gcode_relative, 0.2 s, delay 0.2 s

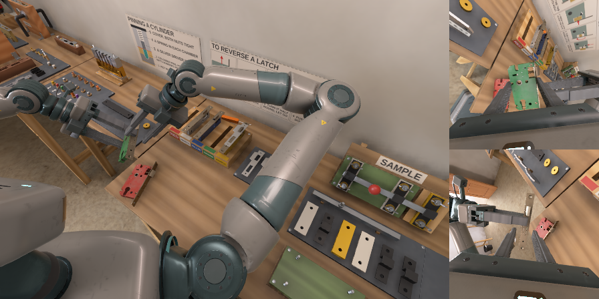R 458 -29 1039, 0 71 -71, 0 -71 -71, 44. L 487 23 996, 0 -71 -70, 0 -70 71, 69. Base. Camera -21 -252 1537, 62 -5 -78, -9 -100 -1

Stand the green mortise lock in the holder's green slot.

T1 G91 G1 X0.4 Y11.8 Z-13.9 A-0.5 B0.1 C0.0 S43.7
T2 G91 G1 X0.0 Y0.0 Z0.0 A0.0 B0.0 C0.0 S58.3
